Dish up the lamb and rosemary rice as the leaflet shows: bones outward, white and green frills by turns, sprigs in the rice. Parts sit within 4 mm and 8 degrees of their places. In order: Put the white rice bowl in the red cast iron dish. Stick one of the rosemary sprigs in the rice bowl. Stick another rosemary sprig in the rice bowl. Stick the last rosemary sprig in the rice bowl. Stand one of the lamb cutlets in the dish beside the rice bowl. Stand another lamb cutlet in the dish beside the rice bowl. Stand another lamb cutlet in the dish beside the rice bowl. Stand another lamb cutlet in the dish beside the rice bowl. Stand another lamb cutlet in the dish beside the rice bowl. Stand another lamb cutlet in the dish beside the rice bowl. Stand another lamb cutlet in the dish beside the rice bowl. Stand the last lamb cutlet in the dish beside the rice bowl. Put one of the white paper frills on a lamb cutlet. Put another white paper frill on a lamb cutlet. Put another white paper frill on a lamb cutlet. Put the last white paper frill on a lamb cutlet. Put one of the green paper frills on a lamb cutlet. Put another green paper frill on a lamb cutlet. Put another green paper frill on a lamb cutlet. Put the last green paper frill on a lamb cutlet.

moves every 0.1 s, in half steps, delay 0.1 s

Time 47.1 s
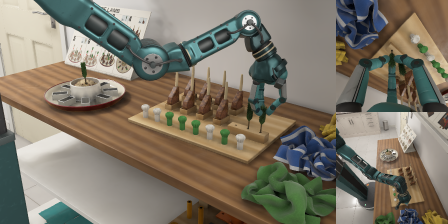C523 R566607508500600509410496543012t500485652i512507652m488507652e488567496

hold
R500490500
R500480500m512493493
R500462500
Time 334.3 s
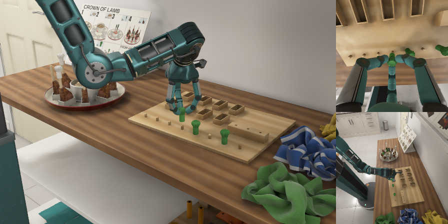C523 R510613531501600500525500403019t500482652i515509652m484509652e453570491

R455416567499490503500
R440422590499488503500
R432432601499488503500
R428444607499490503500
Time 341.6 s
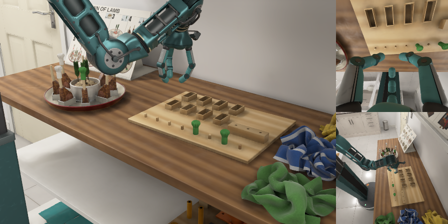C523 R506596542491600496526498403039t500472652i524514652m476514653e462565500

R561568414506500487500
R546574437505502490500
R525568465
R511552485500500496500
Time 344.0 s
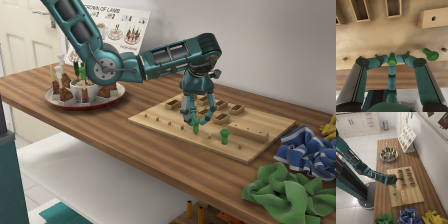C523 R520620522500600500525500403019t500482652i516509652m485508652e460568489

R479436519498500501500
R455430539496496501500
R431432559496494501500i492495496m509495496
R411440575497492503500t500507497i491494495m510494495
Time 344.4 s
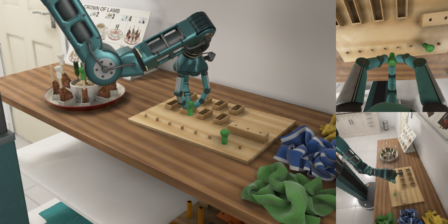C523 R514607527500600499526499404020t500481652i516509652m485509652e459568491

R401450581497492503500i490494494m511493494
R395458583499488503500t500508497
R392464582501486504500i490494495
R392468580501484504500
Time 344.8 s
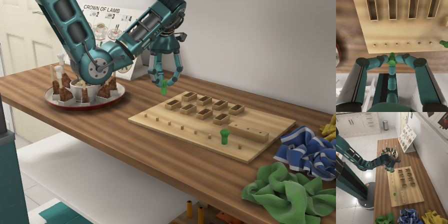C523 R494596544499600497533497406019t500481652i516509652m485509652e452570497

R389468579501482504500
R387470578503478503500
R386472576503476503500
R385472574501472504500
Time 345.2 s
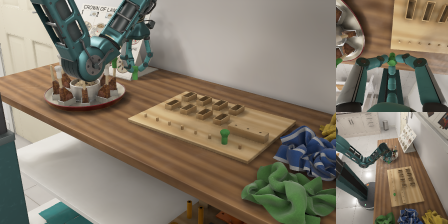C523 R471590560498600498546499411019t500482652i516509652m485509652e445570503

R384470573501472504500
R382472571501472504500
R381474570503472503500
R380474568503472501500
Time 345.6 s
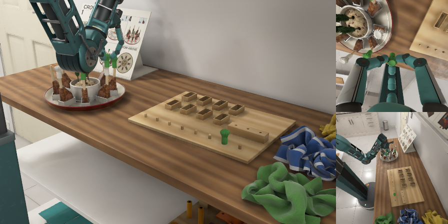C523 R446584574497600498562500422019t500482652i516509652m485509652e440568513

R378476567503474501500
R375478565502478499500
R376484563502480499500
R377492560502484499500
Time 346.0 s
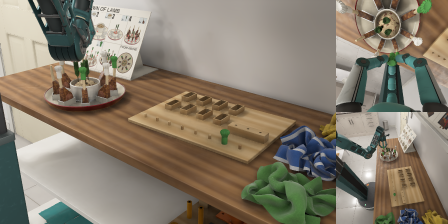C523 R421580588499600498575500433019t500482652i516509652m485509652e431564524

R382504556502486499500
R401520545504490499500
R428536534504494499500
R460544520
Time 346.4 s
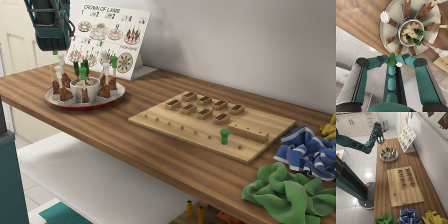C523 R399582598500600499580499441019t500482652i516509652m485509652e420559532

R484542508503498501500
R501528502
hold
hold
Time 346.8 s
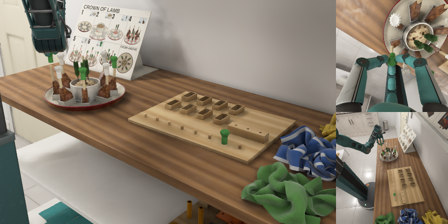C523 R395589600500600500581500442019t500482652i516509652m485509652e418560531

R500500500
hold
R498502501500500504500
R498506501498500507500
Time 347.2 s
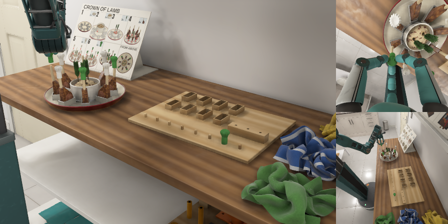C523 R395589600500600500581500442019t500482652i516509652m485509652e418560531

R500510500
R502512499
R500512500
R500512500
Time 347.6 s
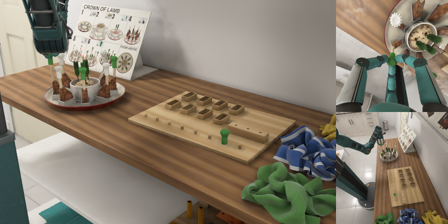C523 R395591600497600499581502442019t500482652i516509652m485509652e419560530

R499512498
R499512498
R500512500
R500512500
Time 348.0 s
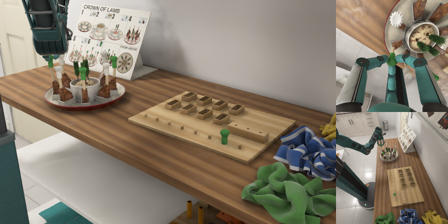C523 R395593600497600499581502442019t500482652i516509652m485509652e419561529

R500512500
R500512500
R500512500
R500512500
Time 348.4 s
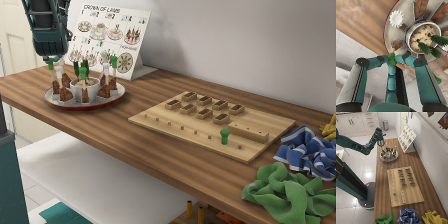C523 R395596600497600499581502442019t500482652i516509652m485509652e419561529

R500510500
hold
hold
Ri492495497m509494496
Rt500503499i497498499m504498499
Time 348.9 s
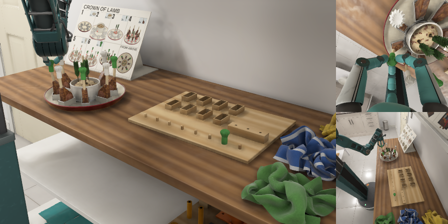C523 R395597600497600499581502442019t500482652i516509652m485508652e419562528

Rt500499500i501500500m499500500
hold
Rt500498500i501501500m499501500
Rt500498500i502501500m498501500
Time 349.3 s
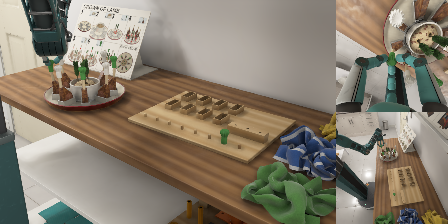C523 R395597600497600499581502442022t500480652i517510652m484509653e419562528

Rt500496500i503502500m497502500
Rt500497500
Rm497502500
hold
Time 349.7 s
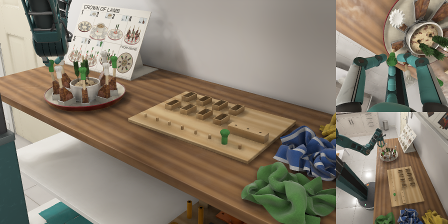C523 R395597600497600499581502442029t500476652i520512652m481511653e419562528

hold
hold
R502482499t500496500i504502500m496502500
R506462498500502500500
R521450492495506504500t500496500
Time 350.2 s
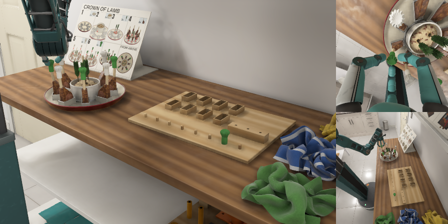C523 R395595600497600499581502442034t500474652i522513652m478513653e419561528

R542450482490510508500
R575460467483518511500
R602474454478524515500
R621490442476530516500
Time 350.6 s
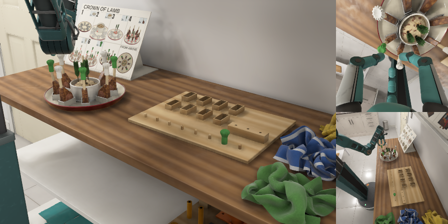C523 R406586595491599492575502434040t500472652i524514652m476514653e423561530

R628500438476532516500
R627510436477534513500
R627516434479536512500
R627518434482536509500
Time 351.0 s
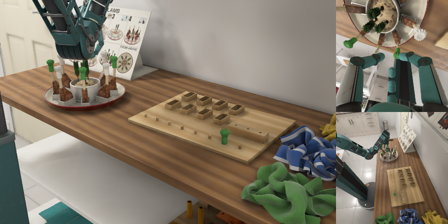C523 R431586582476595481558498418040t500472652i524514652m476514653e436563524

R628520431486536508500
R625520430490536506500
R625522428493536503500
R624522426496534500500
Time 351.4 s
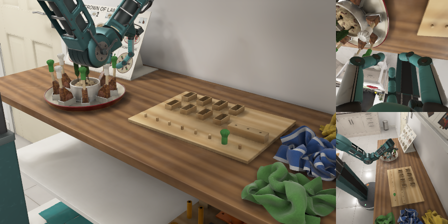C523 R456590568465592480535493406040t500472652i524514652m476514653e447565515

R623522425499530496500
R620520422500526494500
R617518420501522491500
R618518418504516488500
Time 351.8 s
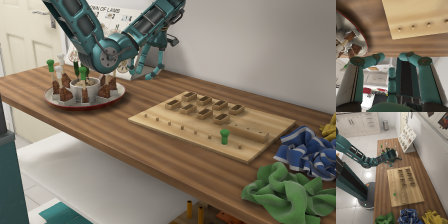C523 R481594552463592487514492401040t500472652i524514652m476514653e456566506

R618518416507510484500
R615518415506504483500
R612518412507498478500
R609518411506490476500
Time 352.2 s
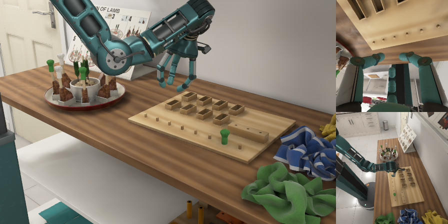C523 R505598535471596494507495400040t500472652i524514652m476514653e464564498

R607522410508486476500
R605528410507484474500
R599538412507482474500
R583548425506484476500
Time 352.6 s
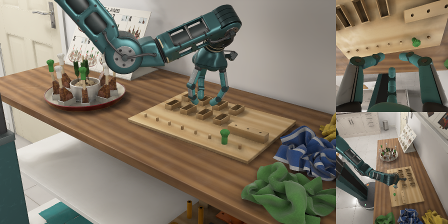C523 R528604516488599497516499401040t500472652i524514652m476514653e472561490

R562554444505486481500
R536554467503492486500
R518544486502496493500
R505528496
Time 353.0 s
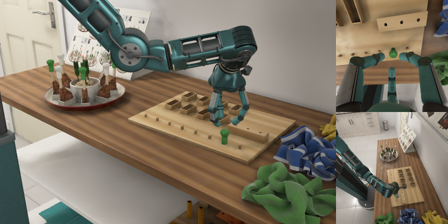C523 R539614506499600500524501403040t500472652i524514652m476514653e477558484

hold
hold
hold
R499512503t500505500i496498500m505497500
R499524503497500499500
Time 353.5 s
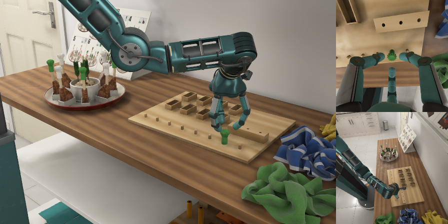C523 R539616506500600500524500403040t500472652i524514652m476514653e478557484

R501528502t500505500i496498500m505497500
R500524500t500505500i496498500m505497499
Rt500505500i496498500m505497500
R500504500t500505500i496498500m505497500
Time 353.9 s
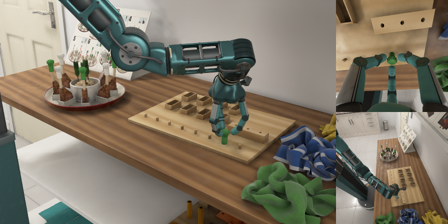C523 R539621506500600499524499403028t500477652i520512652m481511653e478557484

Rt500505500i496497500m504497500
Rt500501500i499499500m502499499
Rt500504498i495497497m506497497
Rt500507496i491495495m510494494
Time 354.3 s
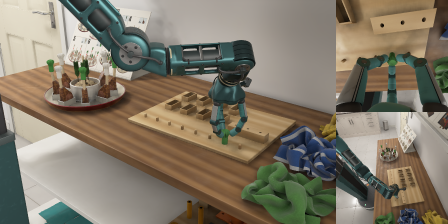C523 R539622506500600499524499403022t500481653i518510653m484509653e478557485

Rt500509496i489493494m512493494
hold
R500498500
R500482500
